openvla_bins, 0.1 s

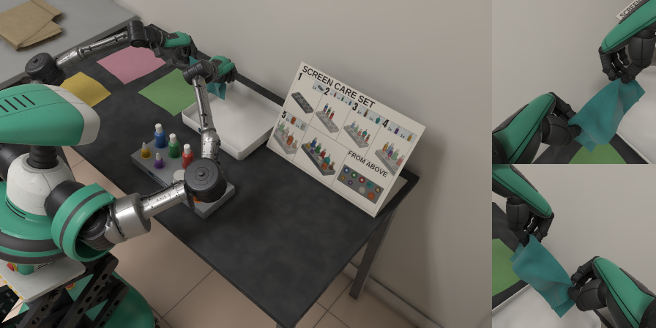R -83 -274 1519, 13 40 91, 40 -86 32, 0, tips 16 45 122, 21 58 125, 4 55 124, -12 53 122, -28 55 109. L -187 -351 1587, 29 51 81, -81 58 -8, 0, tips 15 -41 124, 21 -54 125, 4 -49 125, -13 -47 122, -28 -49 110. Base. Camera 1124, 1 -66 -75

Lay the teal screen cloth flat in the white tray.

140 129 128 131 130 126 0 128 128 128 128 128 128 128 128 128 128 128 128 128 128 128 140 128 128 131 130 127 0 128 128 128 128 128 128 128 128 128 128 128 128 128 128 128 128 128 128
